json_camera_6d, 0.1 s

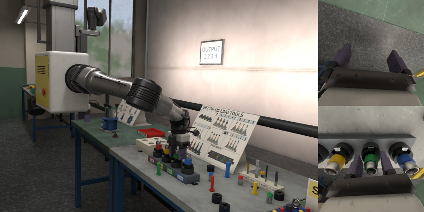R 83 220 1212, -4 99 13, 66 12 -74, 46. L -502 86 1808, -4 99 13, 59 13 -80, 94. Base. Camera 458, 4 -99 -13
{"right": {"position": [0.083, 0.220, 1.212], "rotation": [0.752, -0.061, 0.657, 0.658, 0.124, -0.742], "gripper": 0.046}, "left": {"position": [-0.502, 0.086, 1.808], "rotation": [0.809, -0.045, 0.585, 0.586, 0.127, -0.800], "gripper": 0.094}, "base": [0.000, 0.000, 0.000]}

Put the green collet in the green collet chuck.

{"right": {"position": [0.084, 0.209, 1.209], "rotation": [0.752, -0.061, 0.657, 0.658, 0.123, -0.742], "gripper": 0.046}, "left": {"position": [-0.502, 0.086, 1.808], "rotation": [0.809, -0.045, 0.586, 0.586, 0.128, -0.800], "gripper": 0.094}, "base": [0.000, 0.000, 0.000]}
